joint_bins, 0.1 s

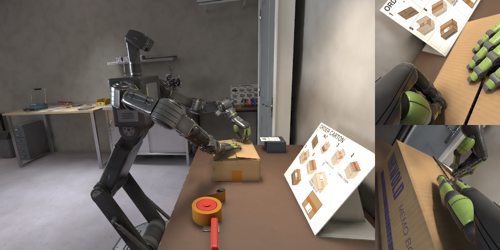R joints 81 39 -122 100 139 9 -60, 473 -42 73, 19 31 -93, 48 80 36, 30, tips 56 104 74, 28 142 98, 5 156 99, -17 146 97, -40 123 85. L joints 53 34 -60 94 46 -60 21, 562 95 135, 6 -4 -100, -85 52 -7, 0, tips 10 -45 119, 19 -46 124, 5 -50 125, -12 -51 122, -27 -53 109. Torso joints 466. Base. Camera 513 -1125 528, -20 95 -23, 98 19 -7

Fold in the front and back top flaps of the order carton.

136 132 122 140 127 139 124 65 128 128 128 128 128 128 128 128 128 128 128 128 128 128 128 132 127 129 128 131 124 128 0 128 128 128 128 128 128 128 128 128 128 128 128 128 128 128 128 128 128 128
